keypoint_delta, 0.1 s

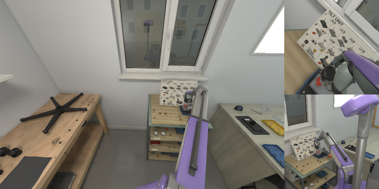R 465 628 765, 0 100 0, -13 0 99, 38, tips 15 19 122, 24 73 123, 6 72 123, -8 28 66, -16 30 57. Base. Camera 798, 0 59 81, 100 0 0

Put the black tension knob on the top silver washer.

R512512498499500514503500485t502519495i499491498m500492498r499500498l500501500 B500500500
